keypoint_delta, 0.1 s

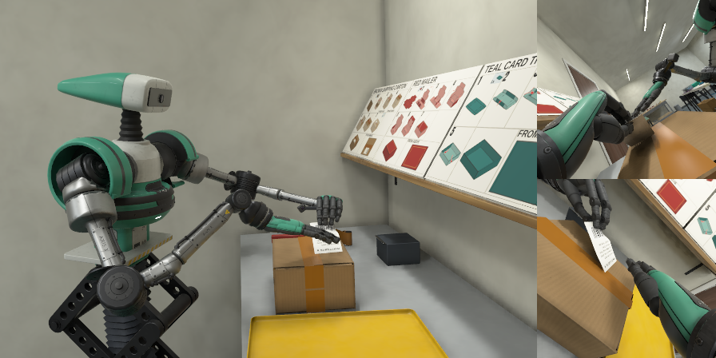R 59 364 1108, 25 97 2, 96 -25 14, 29, tips 56 104 74, 27 143 97, 4 153 102, -17 145 97, -40 123 85. L 138 316 1270, -19 47 -86, 9 88 47, 0, tips 15 -41 124, 20 -53 125, 4 -52 125, -12 -47 120, -28 -50 109. Base. Camera 503, -1 14 99, 100 6 0

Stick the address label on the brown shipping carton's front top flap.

R500501505t500500500i500500500r500500500l500500500 L500519500499501501499501501t501490497i500507497m500504498r500500500l500500500
